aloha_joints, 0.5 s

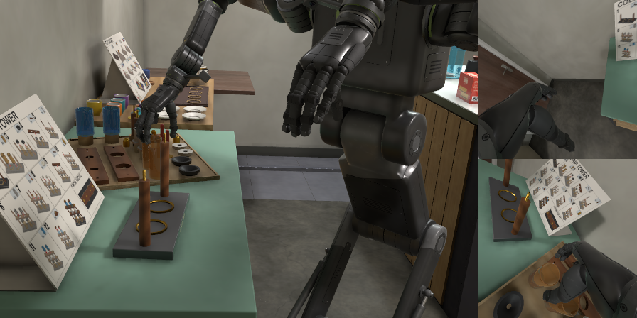R joints 43 106 -88 122 25 -19 69, 277 -469 126, 0 0 -100, 100 -5 0, 74, tips 15 2 125, 24 91 126, 6 92 125, -10 40 67, -22 40 60. L joints 114 49 -110 109 71 -66 66, 510 199 345, 0 0 -100, -100 0 0, 96, tips 15 12 123, 21 -106 124, 4 -106 125, -13 -107 122, -28 -104 102. Torso joints 377. Base. Camera 1139 632 528, -70 -65 -31, -69 72 4
[1.992, 0.848, -1.911, 1.898, 1.239, -1.147, 1.150, 1.00, 0.015, 0.012, 0.123, 0.021, -0.106, 0.124, 0.004, -0.106, 0.125, -0.013, -0.107, 0.122, -0.028, -0.104, 0.102, 0.755, 1.852, -1.535, 2.134, 0.438, -0.339, 1.202, 0.77, 0.015, 0.002, 0.125, 0.024, 0.091, 0.126, 0.006, 0.092, 0.125, -0.010, 0.040, 0.067, -0.022, 0.040, 0.060, 0.377, 0.000, 0.000, 0.000]

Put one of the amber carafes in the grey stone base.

[1.992, 0.848, -1.911, 1.898, 1.239, -1.147, 1.150, 1.00, 0.015, 0.012, 0.123, 0.021, -0.106, 0.124, 0.004, -0.106, 0.125, -0.013, -0.107, 0.122, -0.028, -0.104, 0.102, 0.839, 1.775, -1.677, 2.069, 0.266, -0.336, 1.336, 0.77, 0.015, 0.002, 0.125, 0.024, 0.091, 0.126, 0.006, 0.093, 0.125, -0.010, 0.040, 0.066, -0.022, 0.040, 0.060, 0.377, 0.000, 0.000, 0.000]
